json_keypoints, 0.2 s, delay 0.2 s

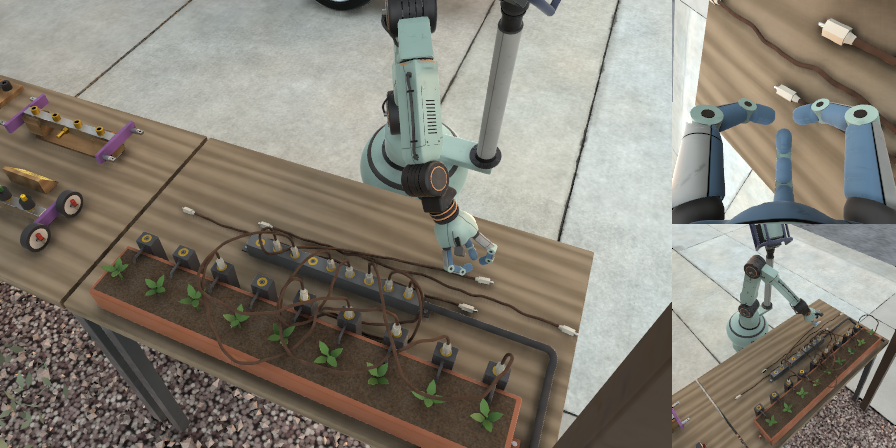R 325 298 895, 2 57 -82, -4 -82 -57, 22, tips 0 -19 132, 16 10 133, -16 9 133. Base. Camera 1097 352 1908, -57 -30 -77, -43 90 -3
{"arm": {"points": [321.5, 229.3, 993.5, 325.2, 314.8, 906.9, 323.8, 280.5, 883.0], "thumb": [0.0, -19.0, 132.4], "index": [16.4, 9.6, 132.5], "middle": [-16.3, 9.2, 132.8]}, "base": [0.0, 0.0, 0.000]}

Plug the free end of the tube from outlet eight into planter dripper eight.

{"arm": {"points": [339.7, 238.3, 977.4, 331.4, 324.0, 891.2, 334.0, 290.0, 867.2], "thumb": [0.0, -18.9, 132.4], "index": [16.2, 9.4, 132.4], "middle": [-16.4, 9.2, 132.8]}}
